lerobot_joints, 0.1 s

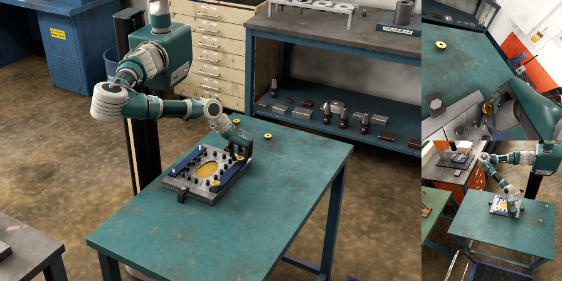R joints 112 71 -126 126 -119 43 -138, 467 -191 60, -1 0 -100, 90 43 -1, 13, tips 15 27 125, 15 66 126, 6 44 74, -10 40 66, -21 39 59. Torso joints 654. Base. Camera 1051 -1426 993, -42 74 -53, 88 48 -3
{"j1.pos": 111.6, "j2.pos": 70.9, "j3.pos": -126.2, "j4.pos": 126.5, "j5.pos": -118.6, "j6.pos": 42.9, "j7.pos": -137.7, "grip.pos": 14, "thumb_x.pos": 14.9, "thumb_y.pos": 26.7, "thumb_z.pos": 124.7, "index_x.pos": 15.0, "index_y.pos": 65.8, "index_z.pos": 125.8, "middle_x.pos": 6.4, "middle_y.pos": 43.6, "middle_z.pos": 73.7, "ring_x.pos": -9.7, "ring_y.pos": 39.9, "ring_z.pos": 66.0, "little_x.pos": -21.3, "little_y.pos": 39.3, "little_z.pos": 59.3, "t1.pos": 654.0, "forward.pos": 0.0, "left.pos": 0.0, "turn_left.pos": 0.0}

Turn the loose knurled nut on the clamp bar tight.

{"j1.pos": 103.2, "j2.pos": 68.6, "j3.pos": -116.5, "j4.pos": 130.7, "j5.pos": -131.1, "j6.pos": 59.6, "j7.pos": -110.1, "grip.pos": 11, "thumb_x.pos": 14.9, "thumb_y.pos": 28.7, "thumb_z.pos": 123.7, "index_x.pos": 15.0, "index_y.pos": 62.8, "index_z.pos": 124.8, "middle_x.pos": 6.4, "middle_y.pos": 43.2, "middle_z.pos": 74.1, "ring_x.pos": -9.7, "ring_y.pos": 39.9, "ring_z.pos": 66.1, "little_x.pos": -20.7, "little_y.pos": 39.0, "little_z.pos": 59.6, "t1.pos": 650.3, "forward.pos": 0.0, "left.pos": 0.0, "turn_left.pos": 0.0}
